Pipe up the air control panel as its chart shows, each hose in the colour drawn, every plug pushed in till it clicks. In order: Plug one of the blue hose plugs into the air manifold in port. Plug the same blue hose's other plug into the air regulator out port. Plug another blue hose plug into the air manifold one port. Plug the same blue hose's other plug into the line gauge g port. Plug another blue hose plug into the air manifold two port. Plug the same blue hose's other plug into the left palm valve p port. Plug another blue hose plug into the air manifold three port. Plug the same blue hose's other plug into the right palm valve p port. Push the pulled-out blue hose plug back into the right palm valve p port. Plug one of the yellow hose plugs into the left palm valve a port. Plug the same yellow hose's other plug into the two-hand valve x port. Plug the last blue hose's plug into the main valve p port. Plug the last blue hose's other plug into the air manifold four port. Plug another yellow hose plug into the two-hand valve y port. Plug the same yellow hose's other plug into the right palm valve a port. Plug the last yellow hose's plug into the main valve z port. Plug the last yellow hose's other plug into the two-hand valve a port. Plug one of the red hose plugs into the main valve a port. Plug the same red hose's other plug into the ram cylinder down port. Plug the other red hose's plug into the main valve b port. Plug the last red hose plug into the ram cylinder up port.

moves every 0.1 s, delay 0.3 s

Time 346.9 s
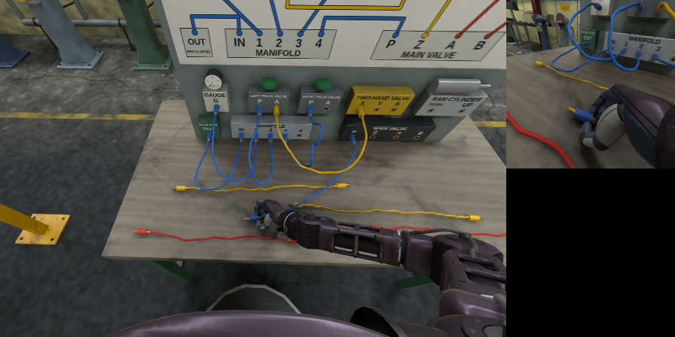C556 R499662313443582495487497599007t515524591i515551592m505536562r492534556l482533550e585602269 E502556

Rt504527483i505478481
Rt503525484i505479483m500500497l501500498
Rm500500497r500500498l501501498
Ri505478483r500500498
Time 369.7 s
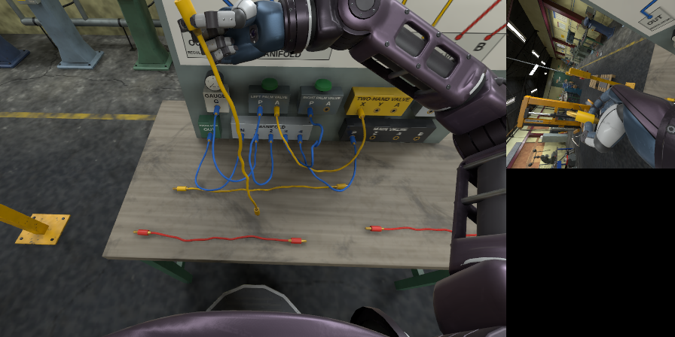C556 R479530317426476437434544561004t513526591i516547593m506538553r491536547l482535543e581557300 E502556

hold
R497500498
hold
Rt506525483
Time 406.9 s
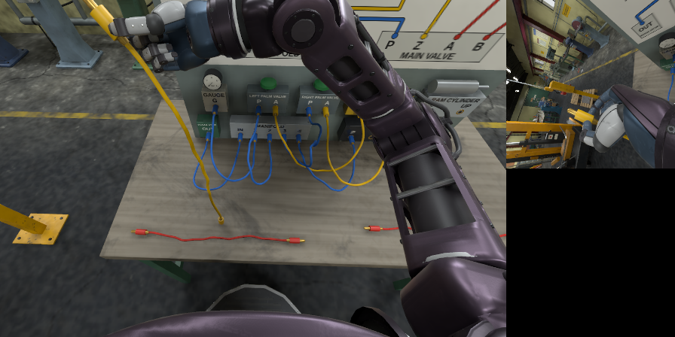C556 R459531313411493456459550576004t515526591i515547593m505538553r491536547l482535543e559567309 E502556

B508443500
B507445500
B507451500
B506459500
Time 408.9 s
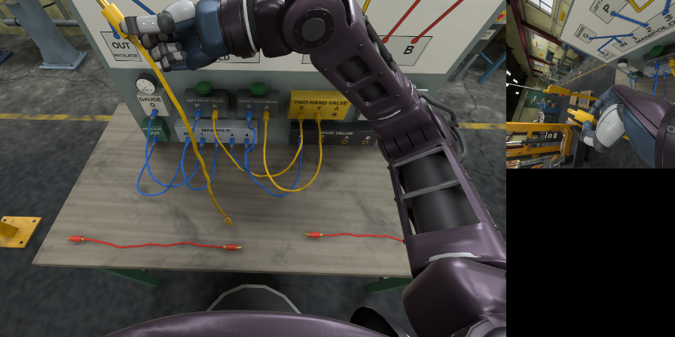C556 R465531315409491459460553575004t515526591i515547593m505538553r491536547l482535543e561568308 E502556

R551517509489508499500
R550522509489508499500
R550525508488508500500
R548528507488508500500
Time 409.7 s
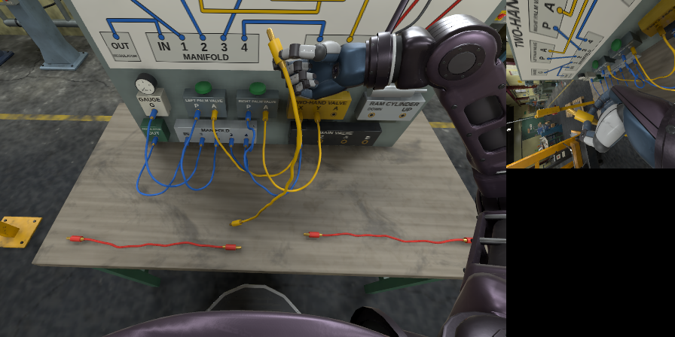C556 R507545323403482486477575562004t515526591i515547593m505538553r491536547l482535543e594576282 E502556

R539539505488508500500
R537541504489509500500
R536543504489509500500
R534544504488509499500
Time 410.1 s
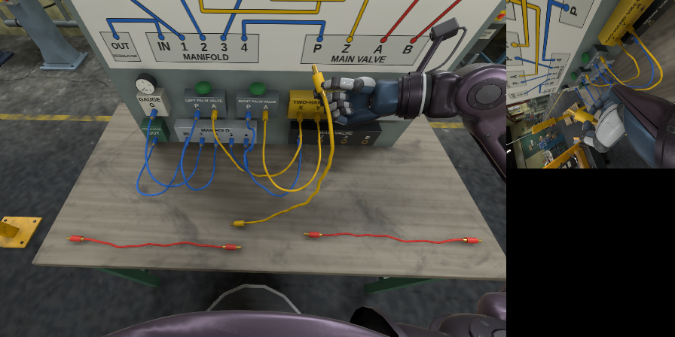C556 R525559326402481501484585551004t515526591i515547593m505538553r491536547l482535543e604577265 E502556

R532545505488508499500
R530547507488508499500
R528548508488509499500
R525549508488509499500
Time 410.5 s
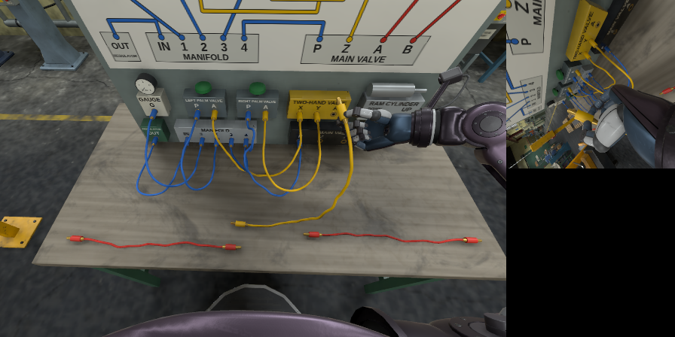C556 R540577329403483516490592538004t515526591i515547593m505538553r491536547l482535543e609576251 E502556

R522551509488509500500
R519552511488509500500
R517550513489509499500
R513551515488509499500
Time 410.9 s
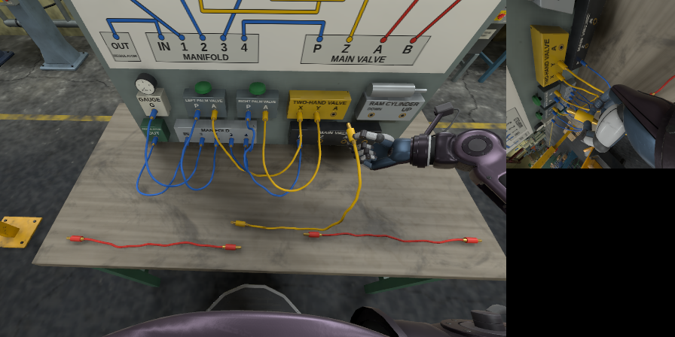C556 R551597332406487530494597524004t515526591i515547593m505538553r491536547l482535543e609578247 E502556

R508550518488509499500
R503547520489509499500
R500545522489509499500
R494541525489509499500
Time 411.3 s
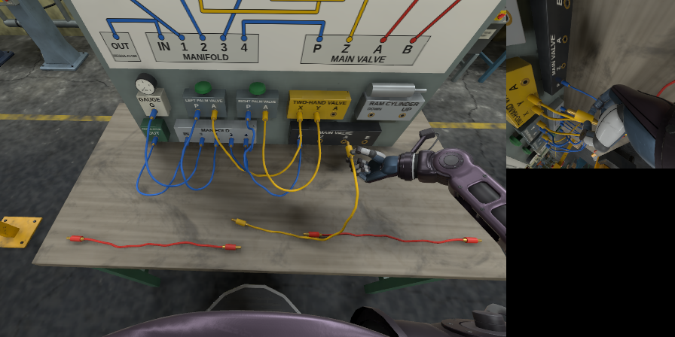C556 R558617338410492543495600509004t515526591i515547593m505538553r491536547l482535543e605586249 E502556

R489537528490508499500
R485530530491507499500
R484522531493505499500
R485515531495504500500
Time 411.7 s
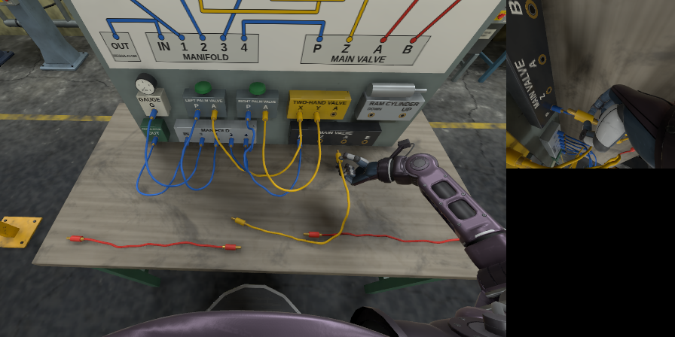C556 R558635347415500553496600494004t515526591i515547593m505538553r491536547l482535543e598595257 E502556

R487510528497503500500
R491505517498502499500
R496501507
hold
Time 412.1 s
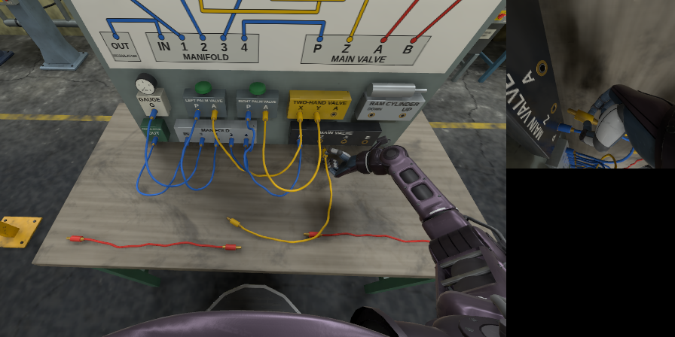C556 R552644360419504558495599486004t515526591i515548593m505538553r491536547l482535543e587599270 E502556

hold
R499499499
hold
hold
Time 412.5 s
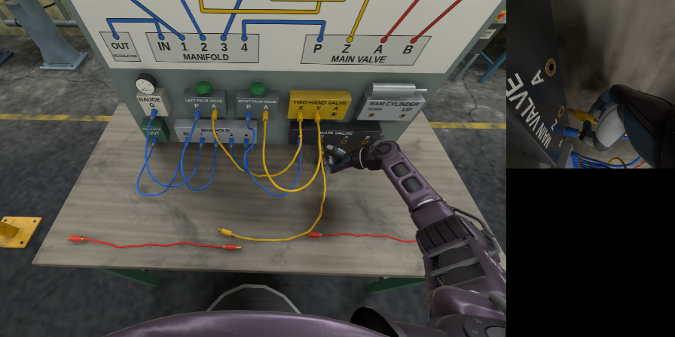C556 R551645363419506559496599484004t515526591i515548593m505538553r491536547l482535543e583600275 E502556

hold
R500499500
hold
hold
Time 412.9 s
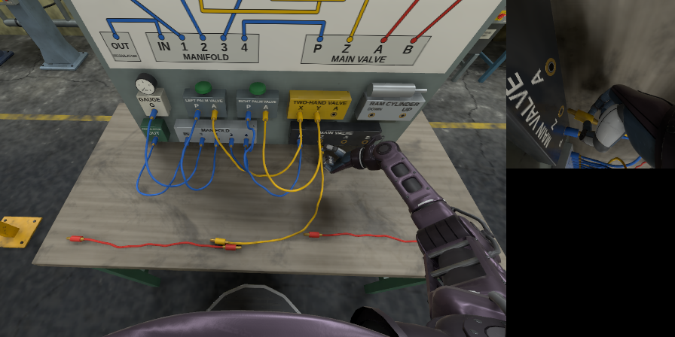C556 R551645363419506559496599484004t515526591i515547593m505538553r491536547l482535543e583600275 E502556

hold
R497497500
R495496502
R496497504
R497499506
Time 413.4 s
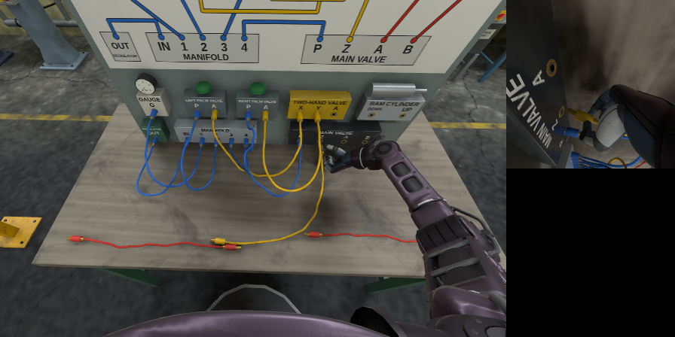C556 R551645363419506559496599484004t515526591i515548593m505538553r491536547l482535543e583599275 E502556

R499500507
R499499507
hold
hold
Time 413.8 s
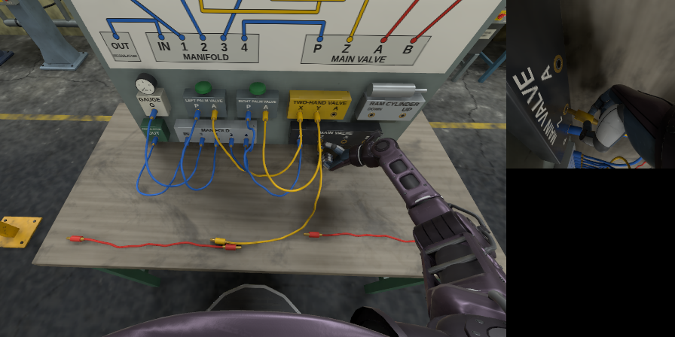C556 R550644365419506559496599485004t515526591i515547593m505538553r491536547l482535543e582599277 E502556

hold
hold
R501501502502500500500
R504502502505501500500
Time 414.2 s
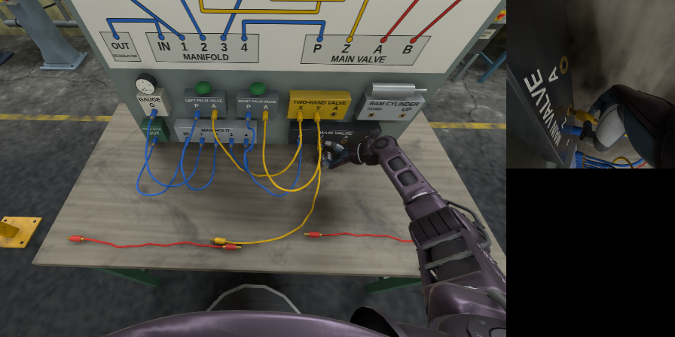C556 R550644367419506559496599484004t515526591i515548593m505538553r491536547l482535543e581599279 E502556

R506503503506501500500
R506502504506501500500
R504501505503500500500
R502500507
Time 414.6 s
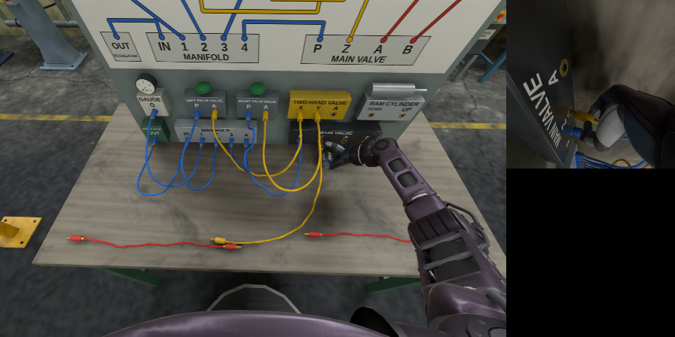C556 R552645367420503559495599488004t514526591i515548593m505538553r491536547l482535543e581599279 E502556

R501499509498500500500
R501499510
R500499511497501500500
R500499512496501500500
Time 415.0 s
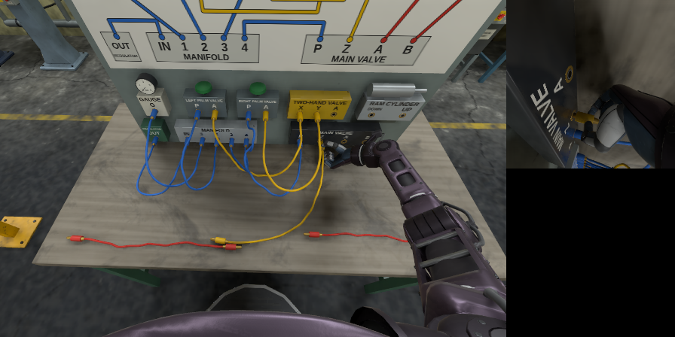C556 R553646369419501559495600492004t512527591i515548593m505538553r491536547l482535543e579600280 E502556

R501498512496501500500
R500499511497500500500
hold
hold
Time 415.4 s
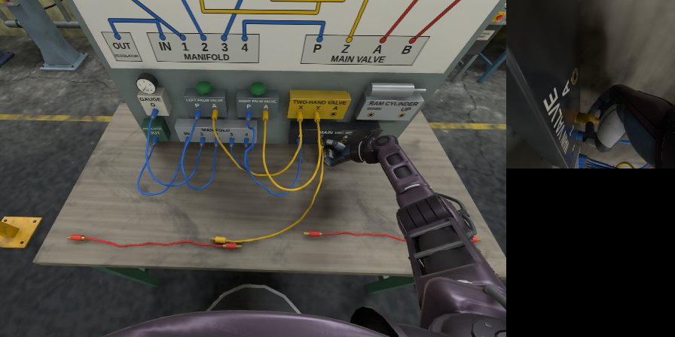C556 R553646371419504559495599487003t511527591i515548594m505538553r491536547l482535543e576598286 E502556

hold
R500500502503501499500
R500500496506501499500
R500500494505501500500
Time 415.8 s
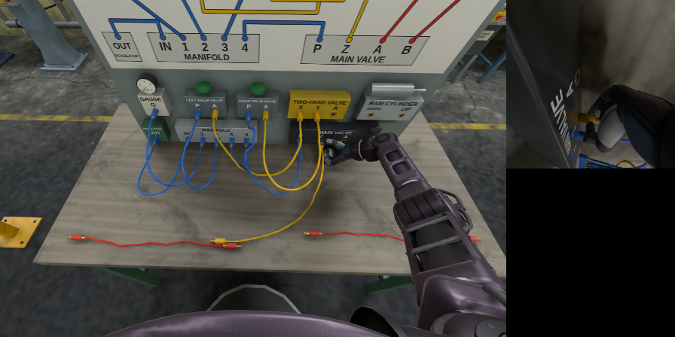C556 R553646372419505558495599485003t510527590i515549594m505538553r491536547l482535543e575596288 E502556

hold
R500499496
hold
hold
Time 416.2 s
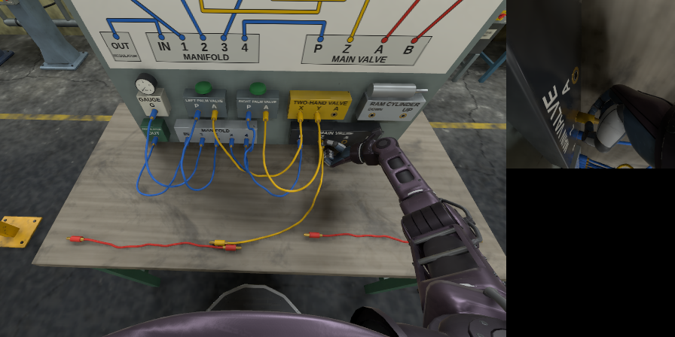C557 R553646369420502560495599490004t512527591i515548593m505538553r491536547l482535543e578599281 E502556

hold
Rt505523484i506475479m500500501
Rt503512492i503488490m500499504r500500502l501499503
Rt502498498i500505497m500498507r500499503l500499503
Rt501492500i499512498m500500505r500498507l500499504
Rt500490501i498513499m500500503
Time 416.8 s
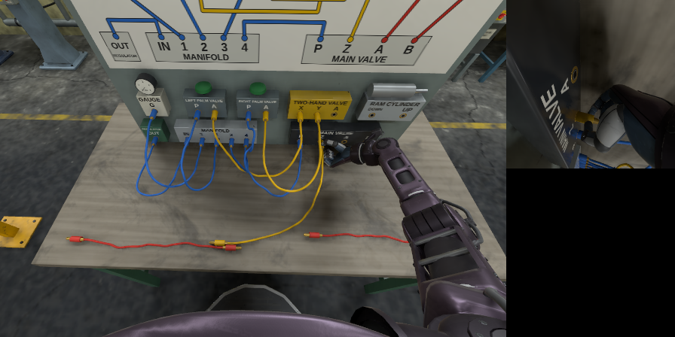C557 R553645369420502560495599491004t513527591i515548594m505538553r491536547l482535543e578599280 E502556

Rt500493501i499509500m500500504
Rt500498500i500502500m500500503r500500502l500500502
Rt500501499i500499500
R505499495501499499500
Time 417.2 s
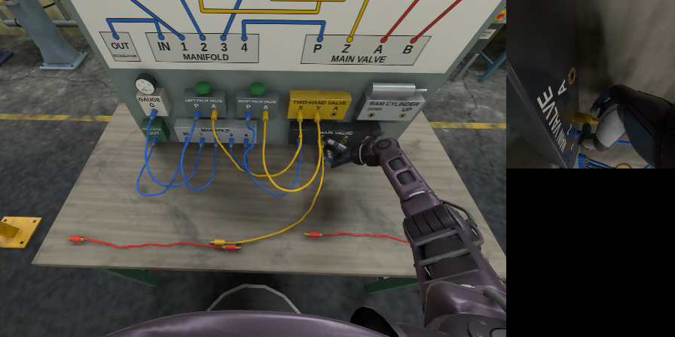C556 R553645369420502560495599491015t514520591i514559591m505537559r491534554l482533547e579599281 E502556

R516498487
R521494478503497498500
R516488472506494495500e528496470
R508485468510491492500e531494466
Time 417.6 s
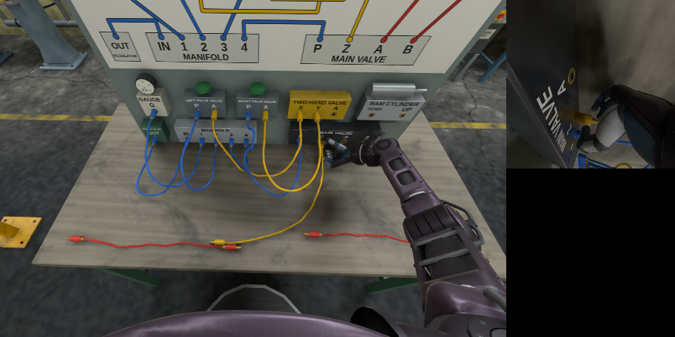C556 R554645368420502559496599491018t514518590i514560591m505537562r492534555l482533549e579599280 E502556

R501485466512489490500
R496487465512488489500
R494489467512487489500
R492492468513487490500
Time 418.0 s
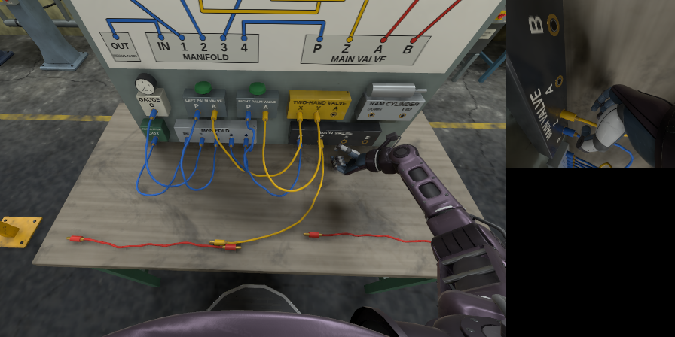C556 R560642359416503554503600498017t514518590i514560591m505537562r491534555l482533549e589598269 E502556

R491494469513487490500
R490497469512488490500
R489498469512488490500
R487500470513487490500
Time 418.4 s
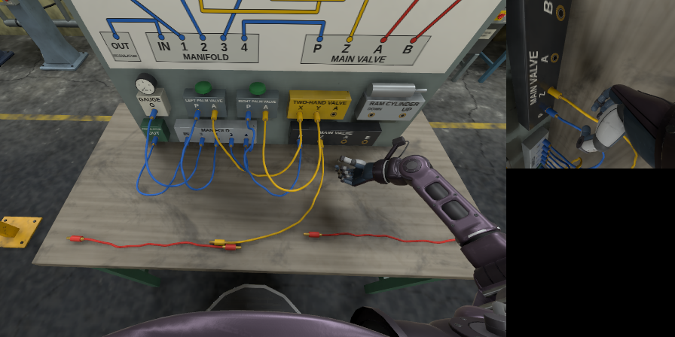C556 R558638345409509540517597517017t514518590i514560591m505537562r491534555l482533549e598595257 E502556

R486501471513487489500
R485501471512488489500
R484501472512488490500
R483502473512488490500
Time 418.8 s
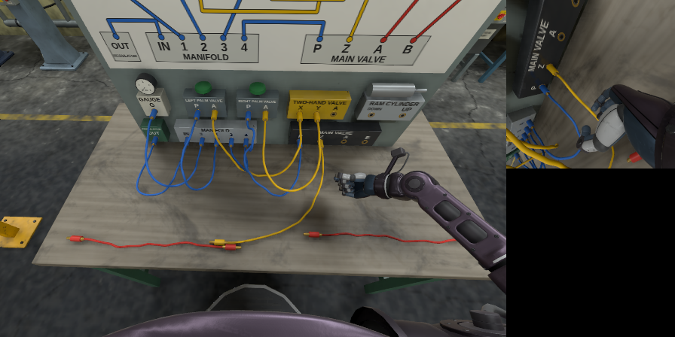C556 R554637332405516527526589537017t514518590i514560591m505537562r491534555l482533549e603591248 E502556

R482503473513487489500
R480503474513488489500
R479503475512488490500
R478503476512488490500
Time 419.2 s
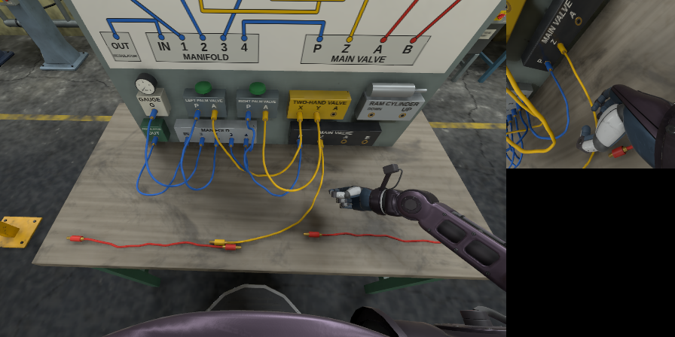C556 R548638321405527514530577556017t514518590i514560591m505537562r491534555l482533549e606586241 E502556

R477504477512488489500
R475505479513488489500
R474506481513488489500
R473506483512488490500
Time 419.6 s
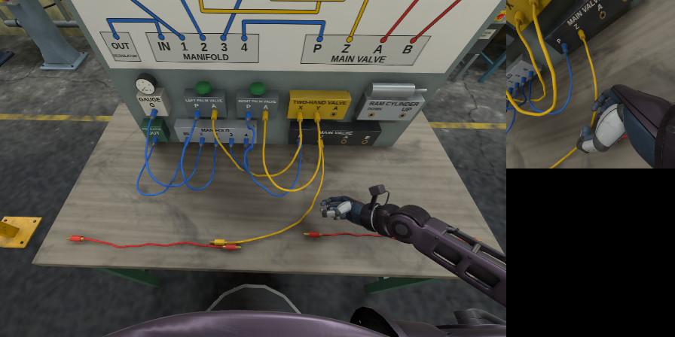C556 R541640310408539504530561573017t514518590i514560591m505537562r491534555l482533549e607585237 E502556

R472507485512488489500
R471507487512488489500
R470508489513487489500
R469509491512487489500
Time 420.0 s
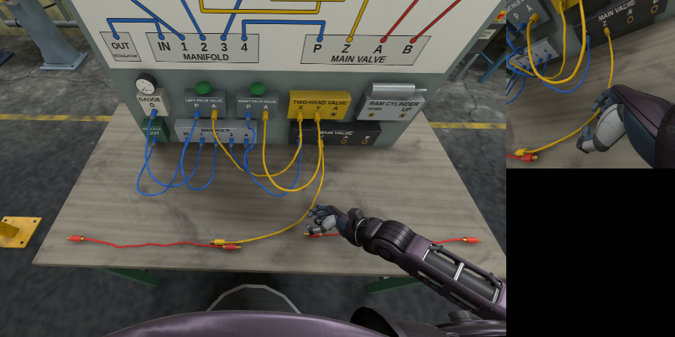C556 R531643302415553498524543587017t514518590i514560591m505537562r491534555l482533549e603591233 E502556

R469509494512488490500
R469508497512488490500
R469508500513488489500
R468508504513488489500
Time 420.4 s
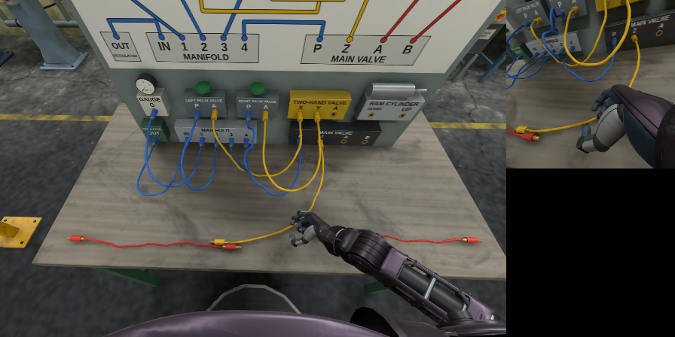C556 R520646297425566494513524596017t514518590i514560591m505537562r491534555l482533549e597601230 E502556

R468508507512488489500
R474506507509491491500
R487504504505495496500
R496501501
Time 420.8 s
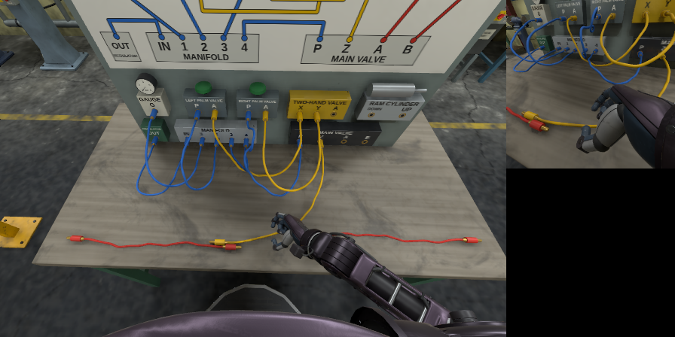C556 R508650297436577495499505600017t514518590i514560591m505537562r491534555l482533549e587610232 E502556

hold
hold
hold
hold
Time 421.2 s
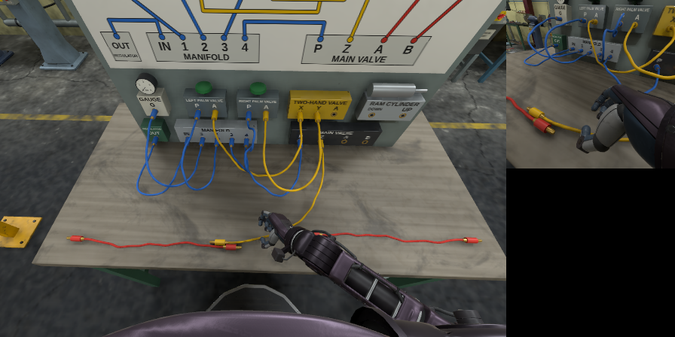C556 R502652299443582497490497599017t514518590i514560591m505537562r491534555l482533549e582614235 E502556

R499500501
R500501501
hold
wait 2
R494513498
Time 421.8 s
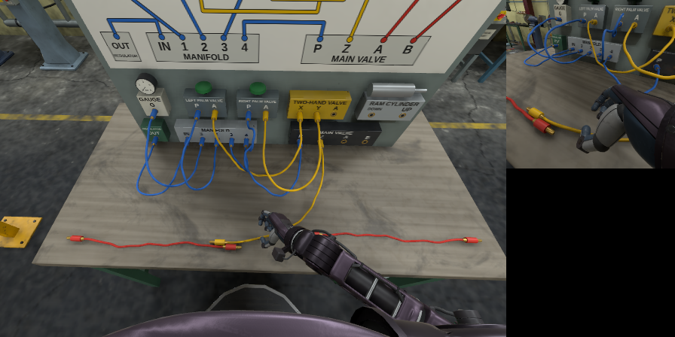C556 R502652299443582497490497600017t514518590i514560591m505537562r491534555l482533549e582614235 E502556

R490524497
R489525498
R492518502
R493512508
R493506514
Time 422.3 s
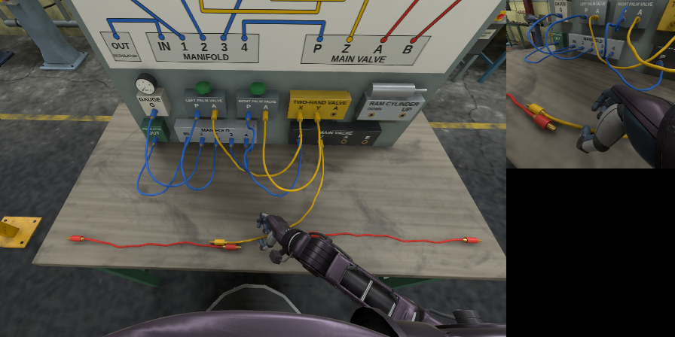C556 R500657299443582497490497600017t514518590i514560591m505537562r491534555l482533549e580616234 E502556

R491502518e492504518
R489500519e491504519
R485500517e487506517
R481500513e483508512
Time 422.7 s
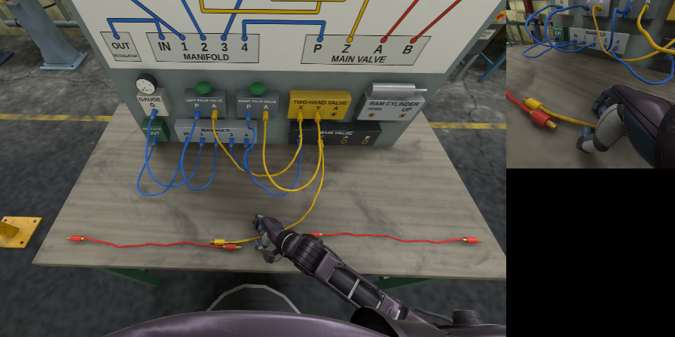C556 R497662301442582497490497599017t514518590i514560591m505537562r491534555l482533549e576619236 E502556

R477500508e479509509
R473500504e476509506
R471499502e475509504
R473500502e476509503
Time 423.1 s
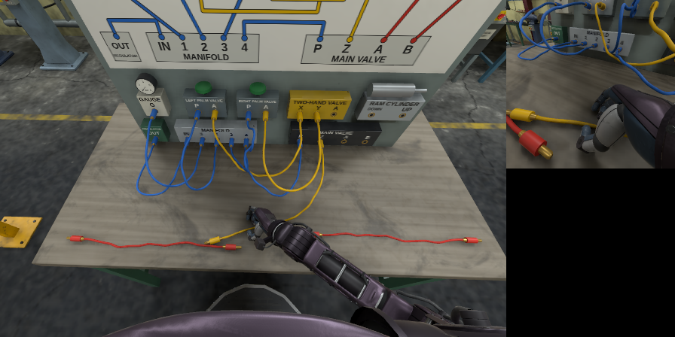C556 R492662308442582497490497599017t514518590i514560591m505537562r491534555l482533549e571621243 E502556

R482500501e484506502
Re493502501
R498500500l500499501
hold
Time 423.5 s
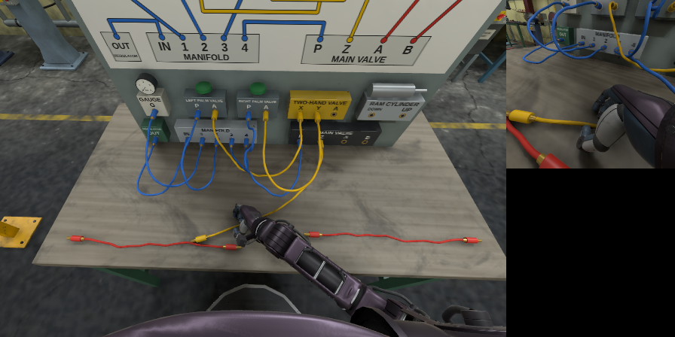C556 R481662309442582497490497599017t514518590i514560591m505537562r491534555l482533549e562624245 E502556

hold
Rl501500500
R494500500
R486500500500498499500
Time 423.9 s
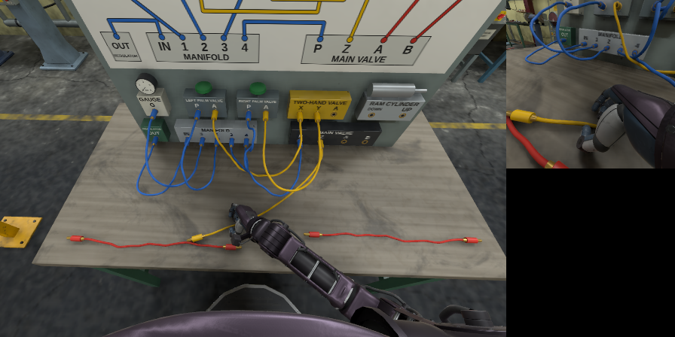C556 R480662309443582497490497600017t514519590i514560591m505537562r492534555l482533550e560625245 E502556

R479500500500496499500
R475500500500494500500
R475501500500494500500
R475500499500495500500
R476500499500495500500
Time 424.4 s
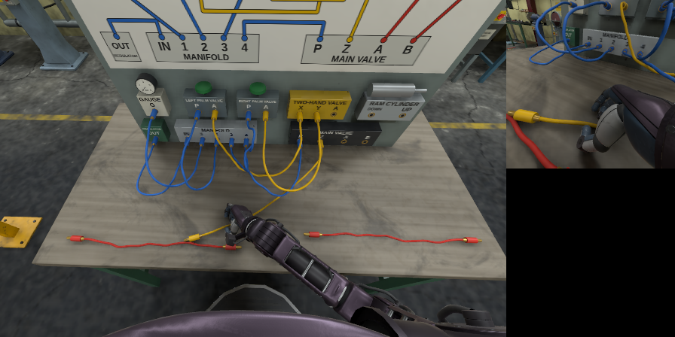C556 R475662309443582495488497599017t514519590i514560591m505537562r492534556l482533550e556626246 E502556

R476500500500495500500
R480500500500496500500
hold
hold
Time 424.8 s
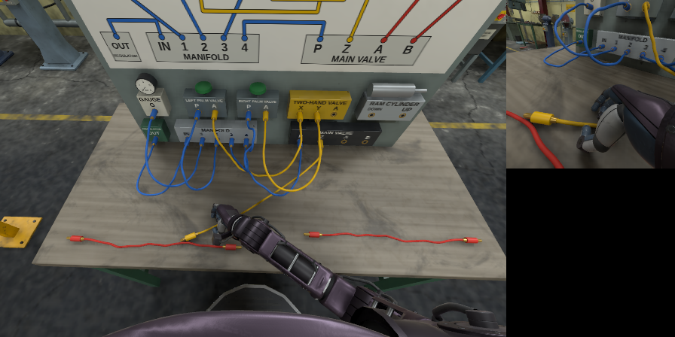C556 R466662309444582491480497598017t514519590i514560591m505537562r492534555l482533550e550626251 E502556

hold
hold
hold
R491500496500498500500
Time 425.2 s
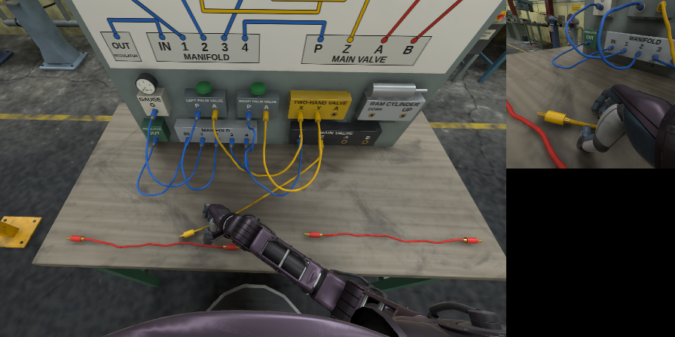C556 R461662309444582489477497597017t514519590i514560591m505537562r492534555l482533550e547626253 E502556

R483500491500496500500e493500505
R479500489500495500500e490500505
R480500490500495500500
R483501492
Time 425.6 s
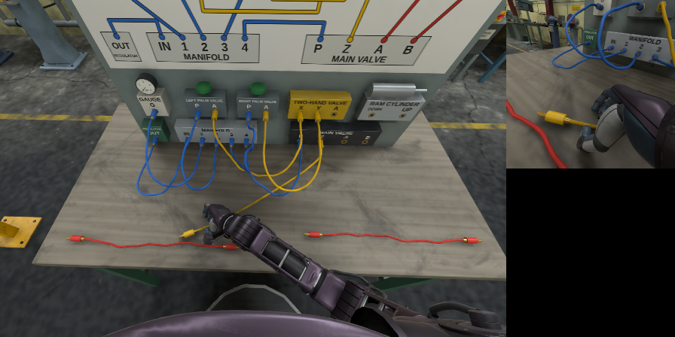C556 R460662308444582489476497597017t514519590i514560591m505537562r492534555l482533550e547626253 E502556

R487501494500498500500
R492501496
hold
hold
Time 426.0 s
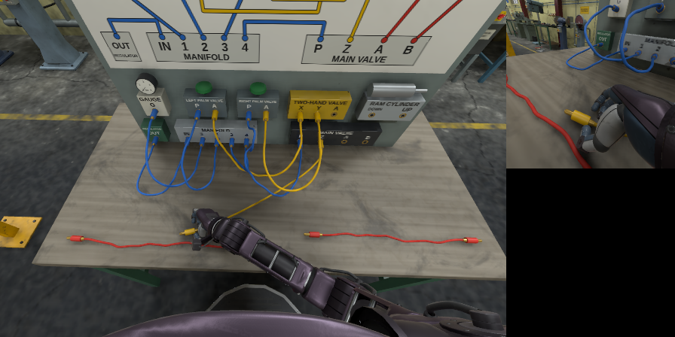C556 R453662304445582485470497595017t514519590i514560591m505537562r492534555l482533550e543626254 E502556

hold
Rt500502500i500498500
Rt501505500i501495500
hold
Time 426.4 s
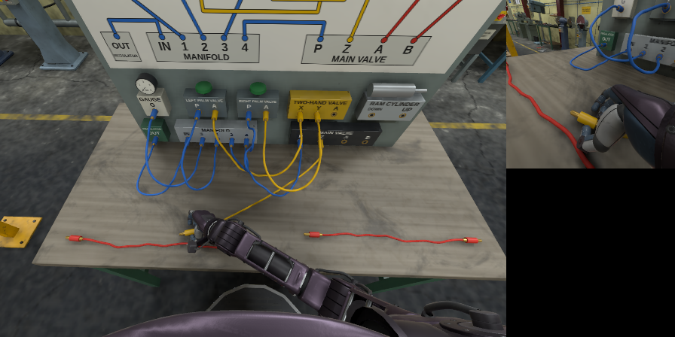C556 R451662303445582485469497595017t514519590i514560591m505537562r492534555l482533550e541627254 E502556

Rt500502500i500495500
Rt499497500i500495500
Ri500495500
Ri501495500
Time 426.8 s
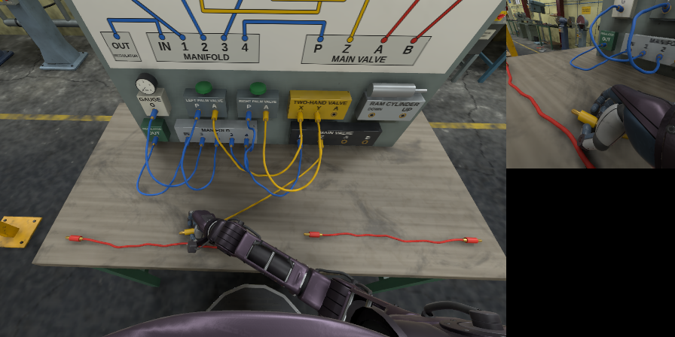C556 R451662303445582485469497595012t515522590i515556591m505537562r492534555l482533550e541627254 E502556

Ri501495500
Ri500495500
Ri500495500
Ri500495500
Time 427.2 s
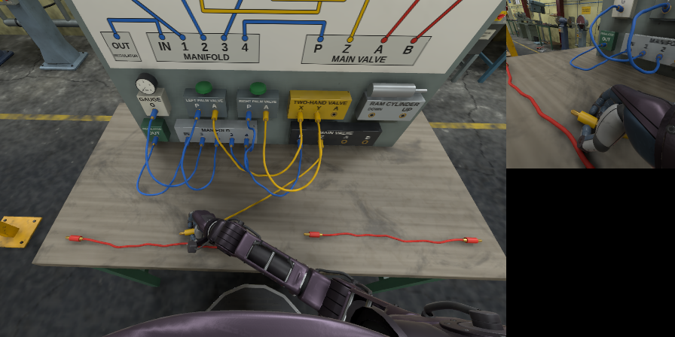C556 R451662303445582485469497595012t514519590i515551591m505537562r492534555l482533550e541627254 E502556

Ri501495499
Rt500507498i501494496
Rt502518494i503487490m500500498r500500498l500500498
Rt503526488i505480483m500500497
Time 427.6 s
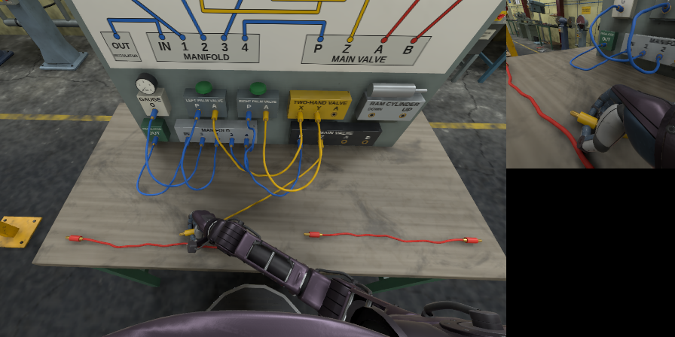C556 R451662303445582485469497595010t514519590i516545592m505537562r492534555l482533550e541627254 E502556

Rt503523488i505480484r500500498l501500498
Rt502518491i504483488m500500497r500500498l501501498
Ri504482487
Rt502518490m500500497r500500497l500500498
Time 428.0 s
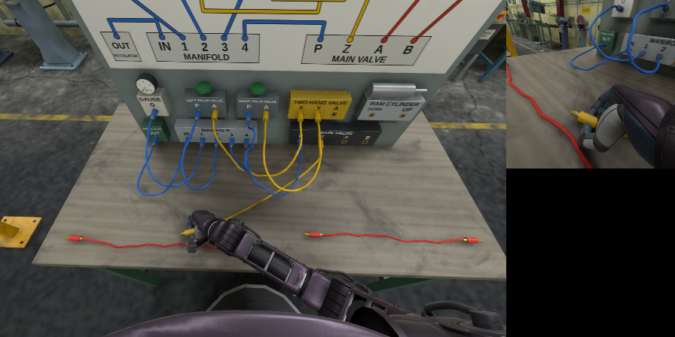C556 R451663303445582485469497595005t514523591i516544591m505537560r492534554l482533549e541627254 E502556

Rt501513493i503484490l500500498
Ri503485490m500500497
R502490500499500501500r500500498l500500498
R507476501498499502500i503484489m500500498r500500498
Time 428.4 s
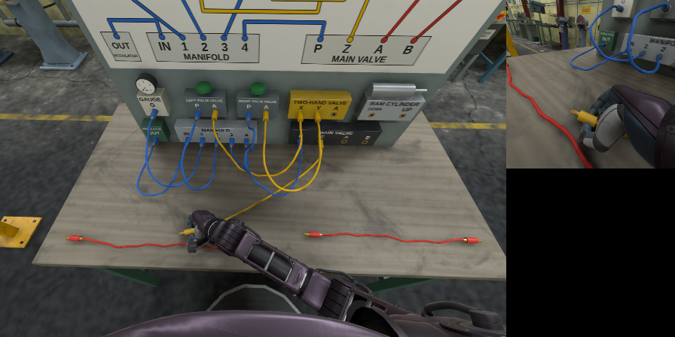C556 R451662303445582485469497595004t515524591i516545593m505537557r492534553l483533547e541627254 E502556

R519469502495500505500
R532471501491501507500m500501498r500501498l500501499
R543473499487503509500t502516491i504481486
R548475498485505510500t502518490i505479484r500501498
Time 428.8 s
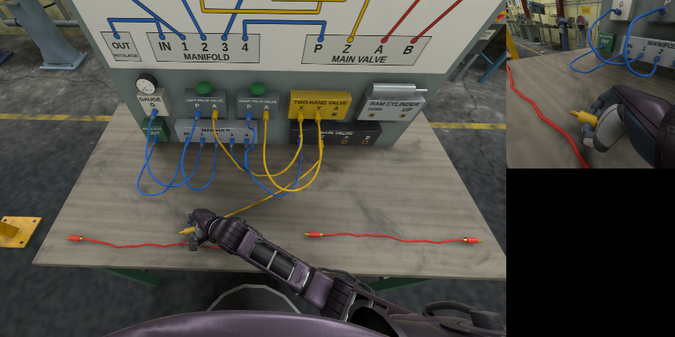C556 R452658303444581483469498595005t514524591i516546593m505537554r492534550l482533544e543626255 E502556

R549478498484506510500t502521488i505478482l500501499e550485497
R549480499483508509500t503523486i506476479r500501499e549482496
R549480500483509507500t504525484i507475476
R548481500483510506500
